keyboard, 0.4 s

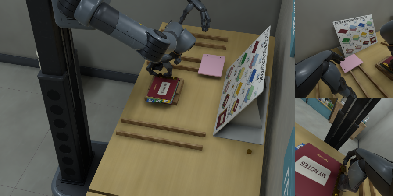R 33 1243 1518, 2 100 0, -94 1 35, 16, tips 17 24 108, 26 68 109, 6 44 75, -13 40 67. L 186 1129 1735, -25 88 -41, -90 -5 43, 96, tips 17 12 122, 29 -105 124, 6 -107 125, -18 -107 121. Base. Camera 1288, -1 67 74, 100 2 0

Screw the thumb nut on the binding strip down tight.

R> a1 q21
